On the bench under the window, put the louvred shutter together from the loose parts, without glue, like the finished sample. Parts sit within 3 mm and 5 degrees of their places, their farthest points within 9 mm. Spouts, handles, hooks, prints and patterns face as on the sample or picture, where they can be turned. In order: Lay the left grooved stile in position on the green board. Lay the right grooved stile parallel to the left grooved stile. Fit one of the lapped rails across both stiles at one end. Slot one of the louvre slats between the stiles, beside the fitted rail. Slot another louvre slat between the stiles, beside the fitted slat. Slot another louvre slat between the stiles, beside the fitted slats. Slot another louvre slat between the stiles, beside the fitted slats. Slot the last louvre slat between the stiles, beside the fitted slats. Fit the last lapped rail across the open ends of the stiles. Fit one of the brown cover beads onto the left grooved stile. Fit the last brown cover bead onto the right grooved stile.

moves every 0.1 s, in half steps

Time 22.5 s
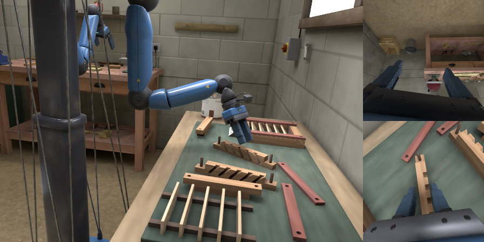C517 R565593501540583461431499427037e464562523 L389527692512578561406488533094e374547611

R500484500
hold
R502498499
hold
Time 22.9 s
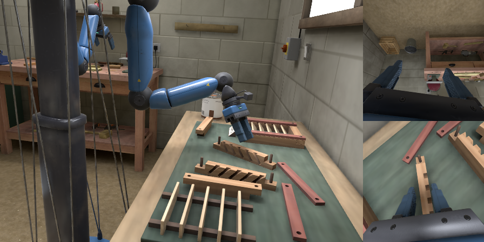C517 R566592501540583461431499427037e464562523 L389527692512578561406488533094e374547611

hold
hold
B499500495
B496501482
B493502465
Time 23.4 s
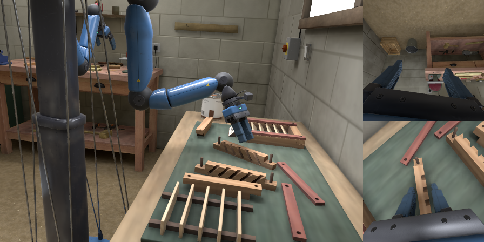C517 R565592497539583460429499429037e464562521 L392527692513578561407488535094e375547612

B490504450
B489504443
R499500496 B489504443
B491503451
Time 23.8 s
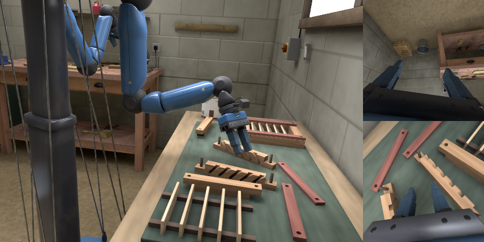C517 R555592467532583454419499442037e459562508 L417527688523578558414488550094e387547612

B493502464
L499502504 B497501482
B499500489
R501498504500500500500 B498498479
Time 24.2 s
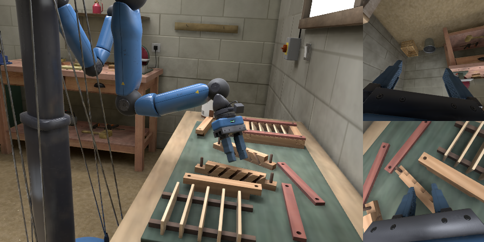C517 R549592454529583452415500448037e457562502 L428527685527578556418488556094e393547612

B494497461
B492496448
L501494489502500499500 B491495442
B491495444
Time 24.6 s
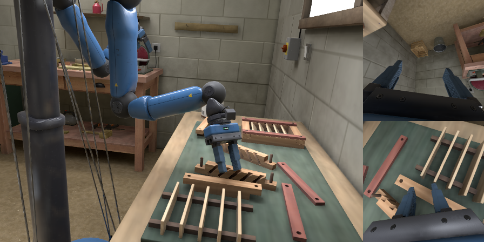C517 R537592431521583448408499461037e453562491 L452527676535578552427488568094e406547609

B492496453
B495497469
B498499487
L499504509
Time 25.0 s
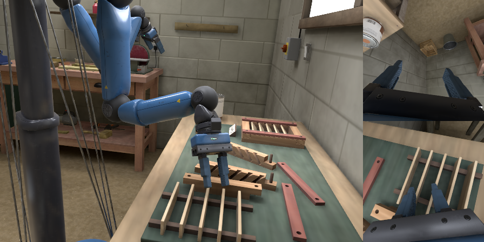C517 R527592413516583447404500471037e450562483 L467527667540578548434488574094e414547605

hold
hold
hold
hold
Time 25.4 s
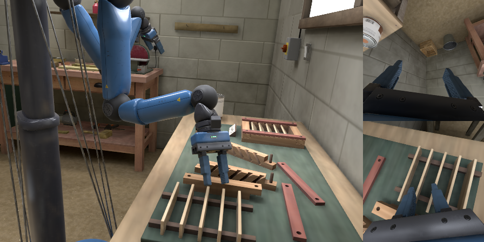C517 R527592415516583446404500470037e450562484 L467527668540578548434488574094e414547605

hold
hold
hold
hold
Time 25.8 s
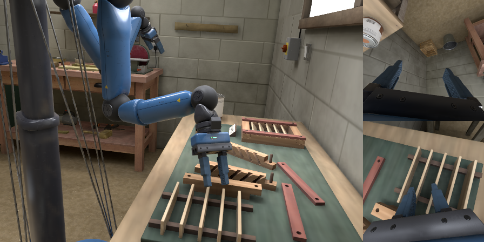C517 R527592414516583447404500470037e450562483 L467527668540578548434488574094e414547605

R501494504502506499500
R503490508504514501500
R504492513505522503500
R504498518507530502510
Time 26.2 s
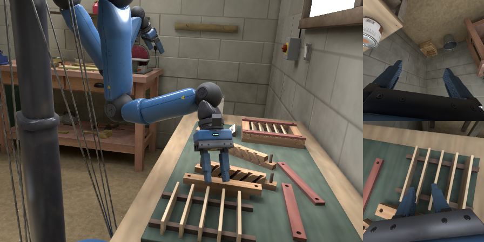C517 R528590416510584447402500480037e453562482 L467527668540578548434488574094e414547605

R507500521509534501500
R508500523509536501500
R506502523511536501500
R506502523510536499500
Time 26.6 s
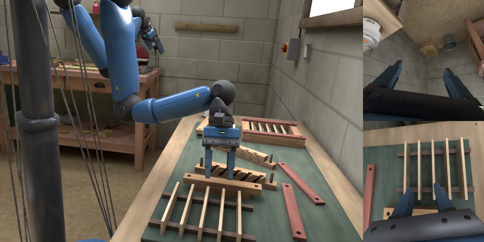C517 R529591421496588453400500507047e461562479 L467527668540578548434488574094e414547605

R508502523509536497500
R508502523508534493500
R510502522508534491500
R510502524507534489500
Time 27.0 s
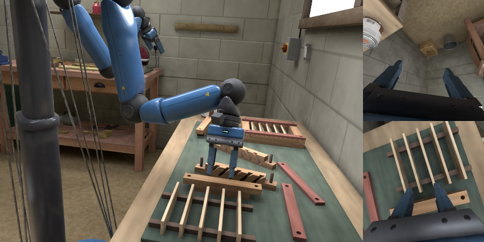C517 R531591426489591460406503534047e466561477 L467527668540578548434488574094e414547605

R510500524506534487500
R510502524508534487500
R511502521508534487500
R511502521508532487500
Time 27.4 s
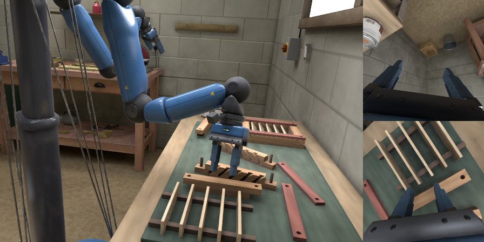C517 R534592432488594468419509558047e469560476 L467527668540578548434488574094e414547605

R512502523508532487500
R512502523508532485500
R511502521509532484500
R511502521509532484500
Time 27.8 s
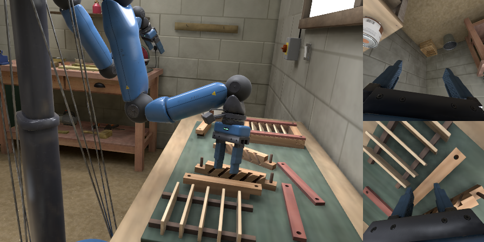C517 R536592437492597477437513577047e470560476 L467527668540578548434488574094e414547605

R512502523510534486500
R512502523511534488500
R514500523509534489500
R514500523509534489500
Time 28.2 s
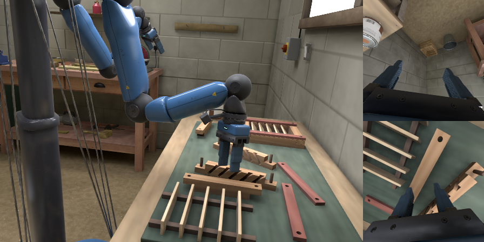C517 R539593442497599485461512591047e470560476 L467527668540578548434488574094e414547605

R512502523509534490500
R512502523510534492500
R513500525510534492500
R512500523509536495500
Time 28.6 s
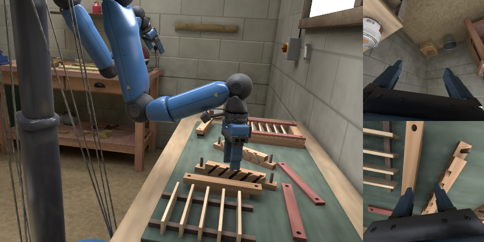C517 R542593447501600493487507599047e470560476 L467527668540578548434488574094e414547605

R512502523509536497500
R512502523508536497500
R511502521505536496500
R511500521505536496500
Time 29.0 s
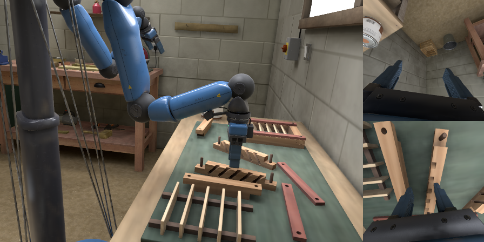C517 R545593453502600498515502599047e471560477 L467527668540578548434488574094e414547605

R509502520504532499500
R510504518502528499500
R507506515501522502500
R503508508502514506500
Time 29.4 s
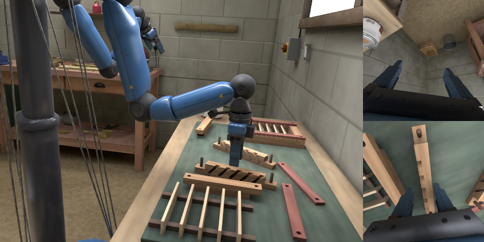C517 R547594457502600499537500593047e472559477 L467527668540578548434488574094e414547605

R499506504501508504500
hold
hold
R499498498
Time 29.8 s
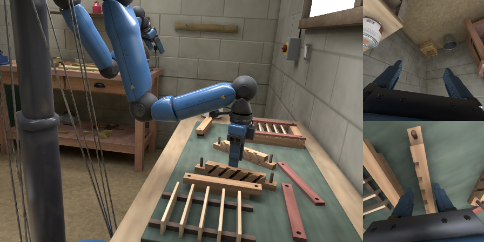C517 R547595457500600500540500592047e473559477 L467527668540578548434488574094e414547605

hold
hold
hold
R502500499
hold
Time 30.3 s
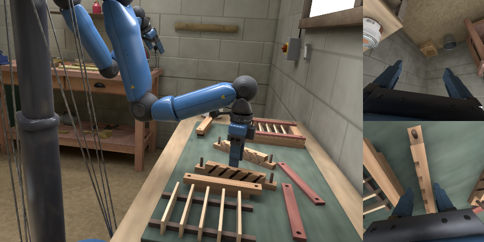C517 R547595457500600500540500592047e473559477 L467527668540578548434488574094e414547605

R500500500
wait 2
R502518506502498499500
R503536509503496501500
R502542506
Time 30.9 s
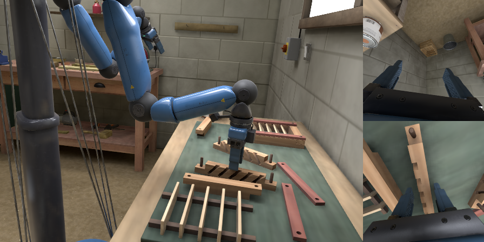C517 R548599458500600501538499592047e473559477 L467527668540578548434488574094e414547605

R501538502500500500460
R498528501499500498460
R499516498499500498460
R499506498
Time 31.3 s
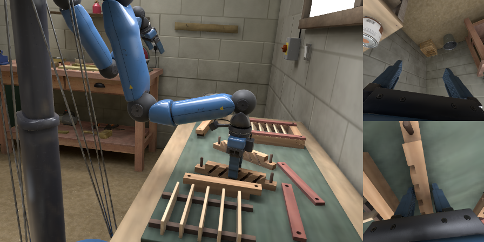C517 R548606458500600500538500592033e471560478 L467527668540578548434488574094e414547605

R500500500500500500467
hold
hold
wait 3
R500478500
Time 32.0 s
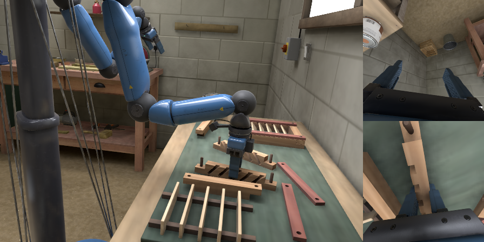C517 R548606458500600500538500592028e471560478 L467527668540578548434488574094e414547605

R498456501500496500500
R498446501499486498500
R496444501499478496500
R494458502499472496500
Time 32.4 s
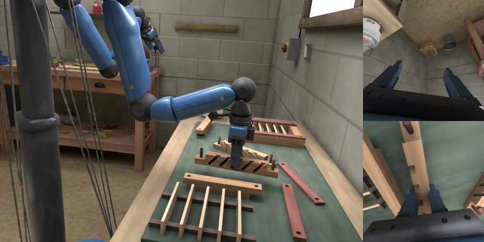C517 R547595458502600500529499596028e472559478 L467527668540578548434488574094e414547605

R492476503499466496500
R493490504499464496500
R493496504497464497500
R493498504497464499500
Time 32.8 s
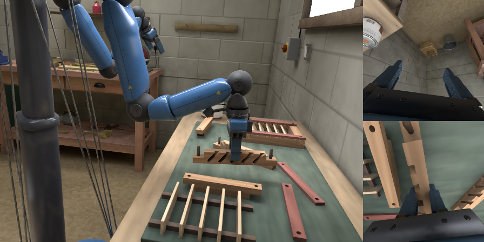C517 R546592459505600499502501600028e470560478 L467527668540578548434488574094e414547605

R491498503497464499500
R491498503497462499500
R491498505497462499500
R493498504498464501500
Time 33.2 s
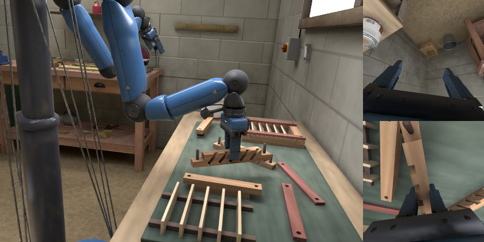C517 R544591460506600499473503596028e468560479 L467527668540578548434488574094e414547605

R492498503498464501500
R492496503497464499500
R491498505497464499500
R491498505497462499500
